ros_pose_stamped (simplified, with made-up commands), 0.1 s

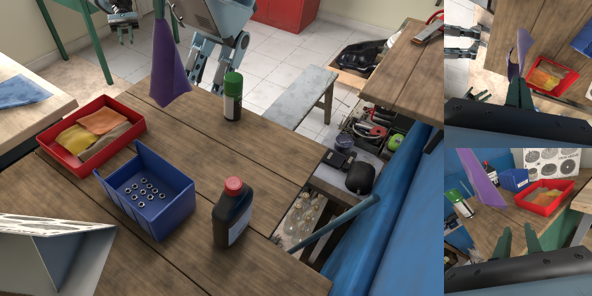R 428 -11 158, 56 75 -34, 80 -60 -1, 25. L 487 293 372, 3 -14 -99, 98 21 -1, 2. Base. Camera 1023 964 750, -51 -42 -75, -63 77 -1
right_pose: {position: {x: 0.4276, y: -0.0108, z: 0.1584}, orientation: {x: -0.733, y: -0.364, z: -0.513, w: 0.260}}
right_gripper: {position: 0.0254}
left_pose: {position: {x: 0.4866, y: 0.2929, z: 0.3719}, orientation: {x: 0.625, y: 0.777, z: -0.048, w: 0.055}}
left_gripper: {position: 0.0018}
base: {forward: 0.0000, left: 0.0000, turn_left: 0.000}

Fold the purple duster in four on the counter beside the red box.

right_pose: {position: {x: 0.4277, y: -0.0109, z: 0.1582}, orientation: {x: -0.733, y: -0.364, z: -0.513, w: 0.260}}
left_pose: {position: {x: 0.4937, y: 0.2839, z: 0.3717}, orientation: {x: 0.635, y: 0.769, z: -0.049, w: 0.054}}
left_gripper: {position: 0.0007}
base: {forward: -0.0001, left: -0.0020, turn_left: 0.019}
